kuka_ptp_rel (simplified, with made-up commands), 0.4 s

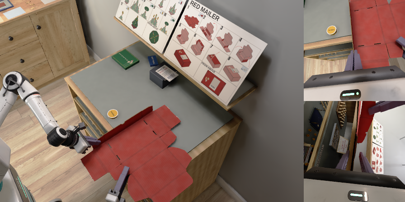R joints 47 56 -86 117 -63 -35 31, 531 -85 5, 82 58 0, 0 0 100, 40. L joints 116 29 -110 122 -111 78 98, 488 108 53, 57 7 -82, 5 -100 -5, 2. Torso joints 209. Base. Camera 319 -592 1190, 36 51 -78, 81 -58 -1

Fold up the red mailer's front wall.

R: PTP_REL {A1 1.96, A2 -3.80, A3 0.66, A4 -3.39, A5 3.50, A6 1.18, A7 -2.06}
L: PTP_REL {A1 -2.21, A2 11.16, A3 1.19, A4 4.50, A5 -3.74, A6 -8.51, A7 0.20}
L: GRIP(0.0)
